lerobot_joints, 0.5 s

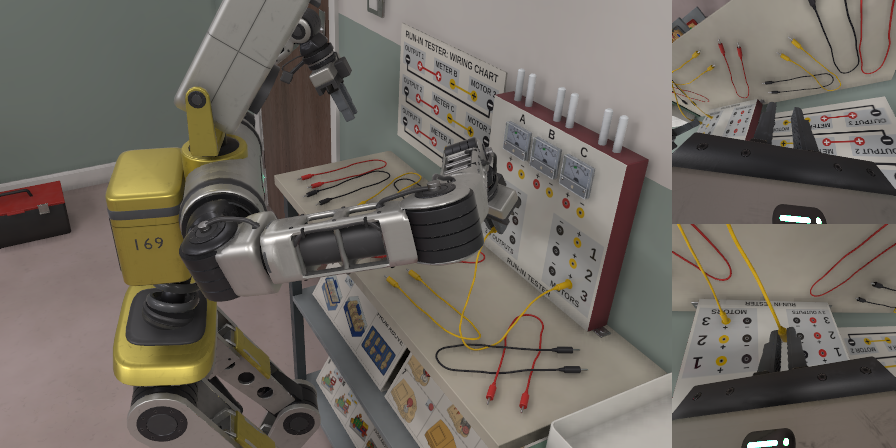R joints 109 23 -107 98 83 -51 43, 525 15 162, 45 35 -82, -61 79 0, 10. L joints 145 106 -104 129 100 -101 10, 312 387 244, 44 -15 -88, 31 95 0, 23. Torso joints 344. Base. Camera 111 -972 798, 10 85 -52, 99 -13 -1
{"right_j1.pos": 109.3, "right_j2.pos": 22.6, "right_j3.pos": -107.3, "right_j4.pos": 97.6, "right_j5.pos": 83.0, "right_j6.pos": -50.7, "right_j7.pos": 43.3, "right_grip.pos": 9, "left_j1.pos": 145.2, "left_j2.pos": 105.5, "left_j3.pos": -104.5, "left_j4.pos": 128.6, "left_j5.pos": 100.3, "left_j6.pos": -101.2, "left_j7.pos": 9.9, "left_grip.pos": 21, "t1.pos": 343.6, "forward.pos": 0.0, "left.pos": 0.0, "turn_left.pos": 0.0}

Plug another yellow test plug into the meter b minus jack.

{"right_j1.pos": 114.6, "right_j2.pos": 13.5, "right_j3.pos": -105.9, "right_j4.pos": 82.5, "right_j5.pos": 86.9, "right_j6.pos": -61.7, "right_j7.pos": 55.2, "right_grip.pos": 0, "left_j1.pos": 145.3, "left_j2.pos": 105.4, "left_j3.pos": -104.3, "left_j4.pos": 128.5, "left_j5.pos": 100.5, "left_j6.pos": -101.4, "left_j7.pos": 9.9, "left_grip.pos": 21, "t1.pos": 342.3, "forward.pos": 0.0, "left.pos": 0.1, "turn_left.pos": 0.0}
